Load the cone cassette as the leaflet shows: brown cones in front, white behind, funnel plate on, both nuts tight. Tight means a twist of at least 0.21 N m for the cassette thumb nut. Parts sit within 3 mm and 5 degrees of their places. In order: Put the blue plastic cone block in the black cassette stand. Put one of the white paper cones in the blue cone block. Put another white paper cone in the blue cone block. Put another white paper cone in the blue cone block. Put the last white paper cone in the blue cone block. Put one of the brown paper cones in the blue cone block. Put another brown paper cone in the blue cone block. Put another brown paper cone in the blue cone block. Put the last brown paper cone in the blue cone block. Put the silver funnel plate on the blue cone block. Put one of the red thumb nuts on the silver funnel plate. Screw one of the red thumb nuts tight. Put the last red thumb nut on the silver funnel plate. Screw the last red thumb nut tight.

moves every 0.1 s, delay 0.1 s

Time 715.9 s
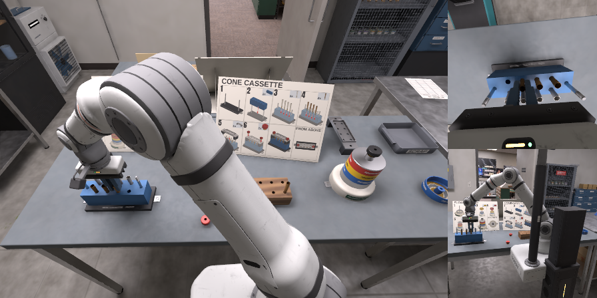C547 R419643347499600501400499497011e485535305

hold
R500499500500500500513
hold
hold
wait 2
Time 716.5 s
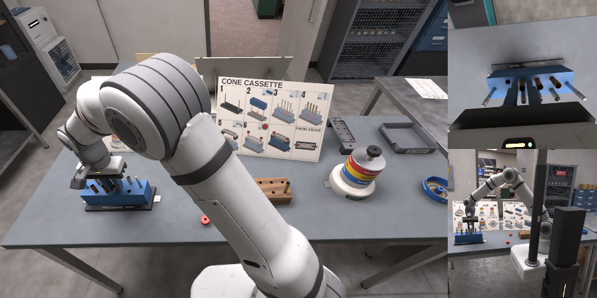C547 R419643347499600501400499497024e485535305

hold
R500499500
R500493500
R501485500
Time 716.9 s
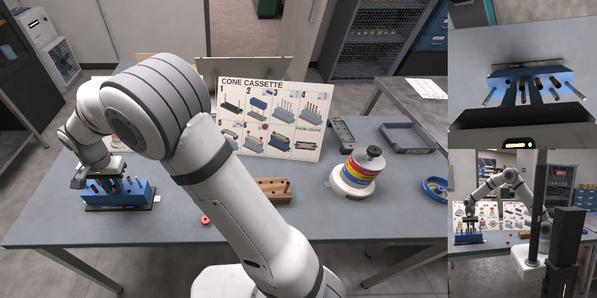C547 R419643347499600501400499497024e486534305

R504473500
R510465500
R523470500
R536481501
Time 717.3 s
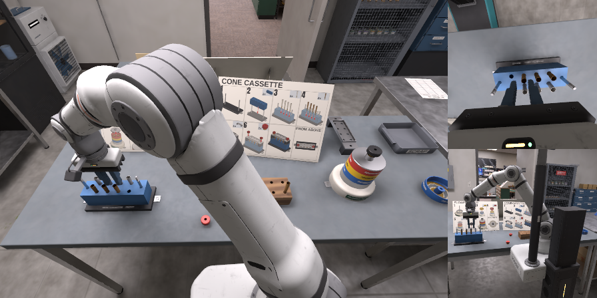C547 R422631347499600501400499497024e493529302

R547491502
R553497501
R556500501
R556500501
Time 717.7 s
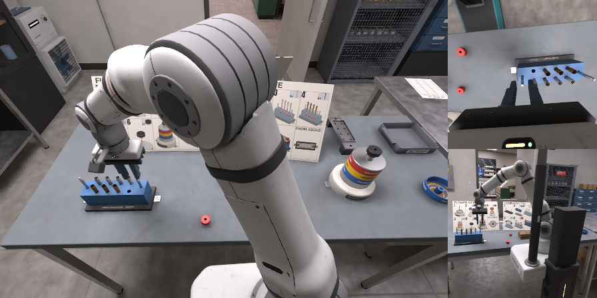C547 R442628348499600501400499497024e507521298

R556500502
R556501502
R556501501
R556500501
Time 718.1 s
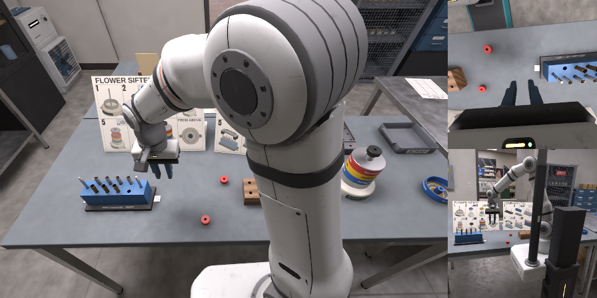C547 R466629349499600501400499497024e520516293

R556500501
R556500502
R556500502
R556500502
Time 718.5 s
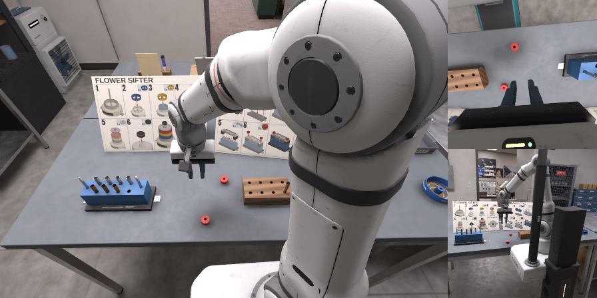C547 R490629349499600501400499497024e530513286

R556501502
R556501502
R556500502
R556500502
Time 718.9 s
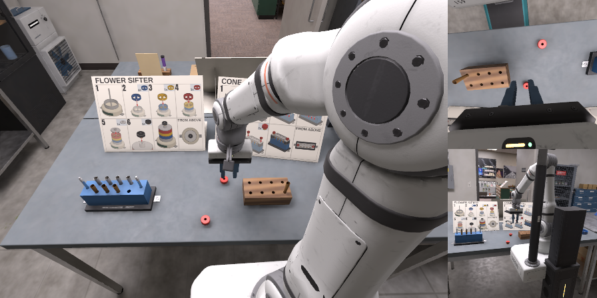C547 R513629350499600501400499497024e537512281

R556500502
R556501503
R556501503
R554501502
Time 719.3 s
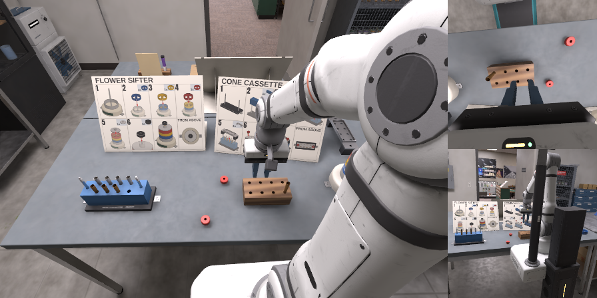C547 R540630351499600501400499497024e540512279

R545506502
R534513502
R519517502
R508516502
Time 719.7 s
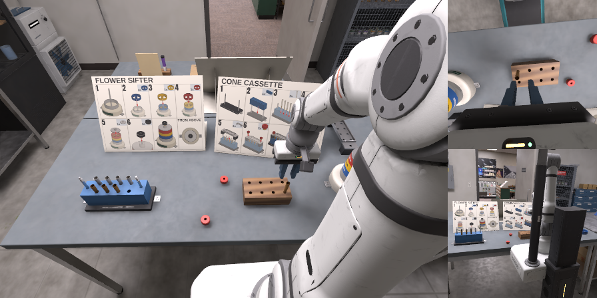C547 R554633351500600501400500497024e542512284

R502509501
hold
hold
R499504500
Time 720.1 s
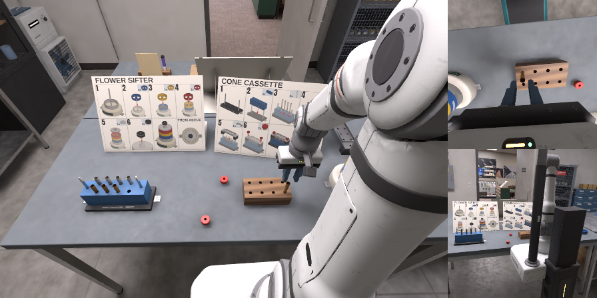C547 R555637352500600501400500497024e543513287

R499509500
R500516500
R500519499
R500517499
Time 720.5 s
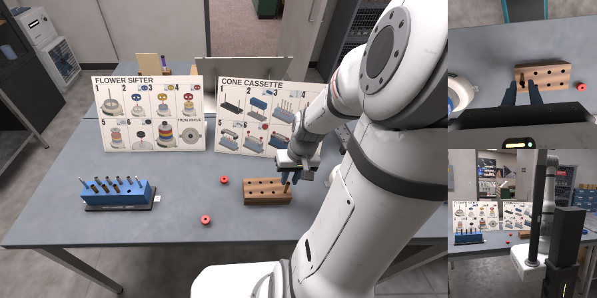C547 R555643352500600501400500497024e544514292

R500512500
hold
hold
hold
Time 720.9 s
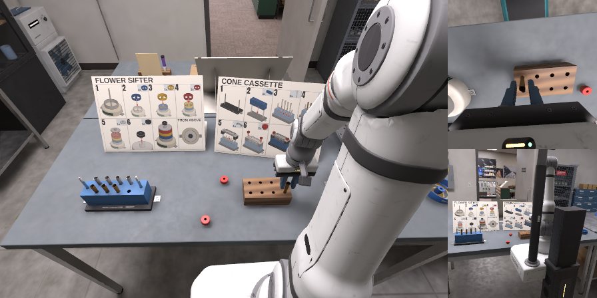C547 R555646352500600501400500497024e544514294

R500500500500500500485
hold
hold
hold
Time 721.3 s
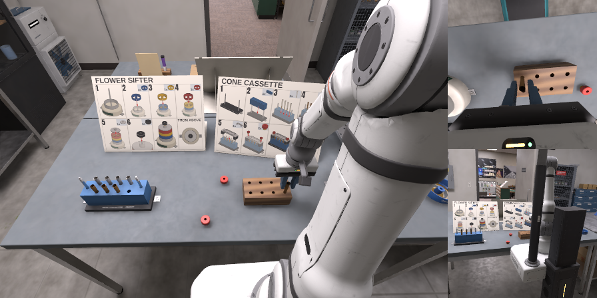C547 R555646352500600501400500497013e544514295

hold
hold
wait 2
R500493500
R500484500
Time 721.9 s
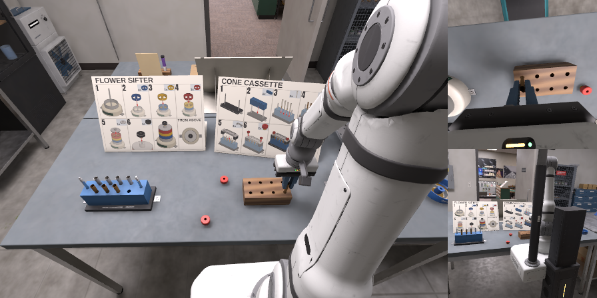C547 R555646352500600501400500497011e544514294

R500471500
R500462500
R497463499
R492471498
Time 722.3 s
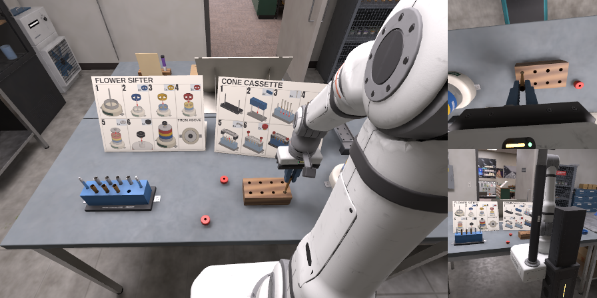C547 R555633352501600501400501497011e542512282

R479483496
R466492493
R455496490
R449496488
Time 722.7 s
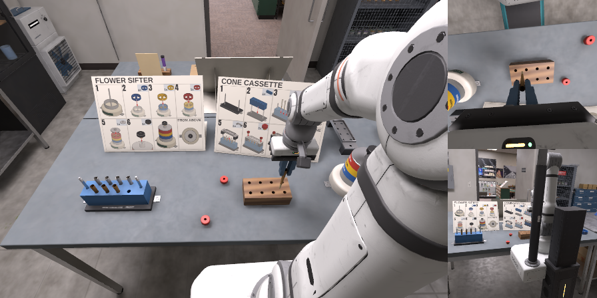C547 R544626349501600501400501497011e540511274

R447496488
R446497488
R445497489
R445497491
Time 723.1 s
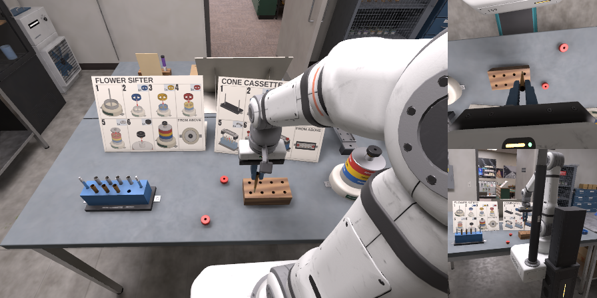C547 R522625344501600501400501497011e539511271

R445497493
R445497495
R444496497
R444496499
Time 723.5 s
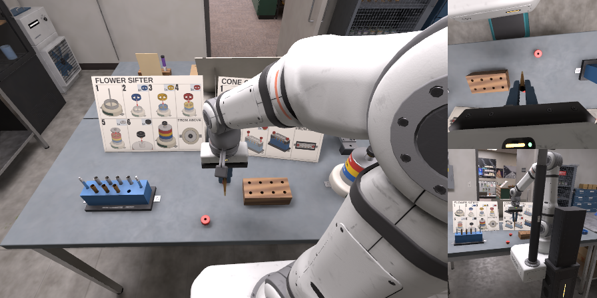C547 R499623341501600501400501497011e536512276

R444497501
R444497503
R444497504
R444497506
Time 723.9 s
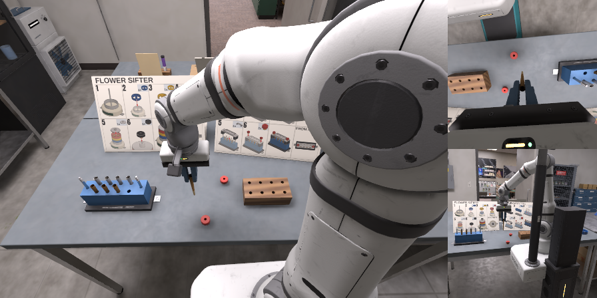C547 R472621342500600501400500497011e526513284

R444498507
R444498508
R445497508
R445497508
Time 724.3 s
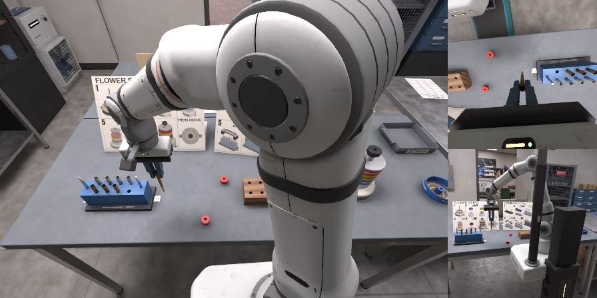C547 R449619345500600501400500497011e513518293

R448497507
R453499506
R466504505
R480509503
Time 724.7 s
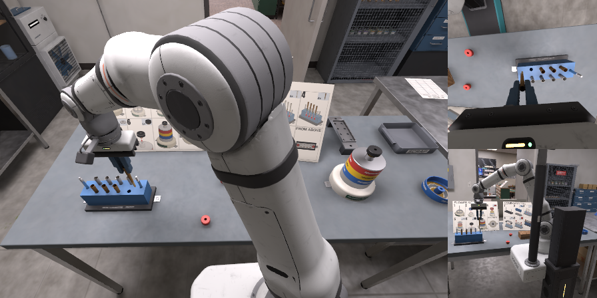C547 R431619347500600501400500497011e500524298

R492513501
R498514500
R499509500
R500503500
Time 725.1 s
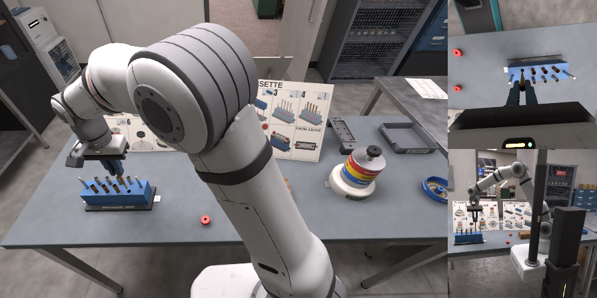C547 R428624347500600501400500497011e497526300

hold
hold
R500504500
R500509500
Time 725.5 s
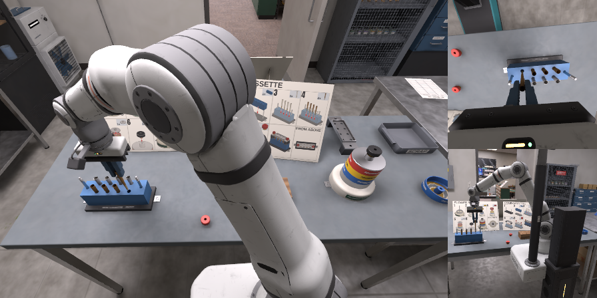C547 R428624347499600501400499497011e497526300

R500512500
R500514500
R501519500
R501524500
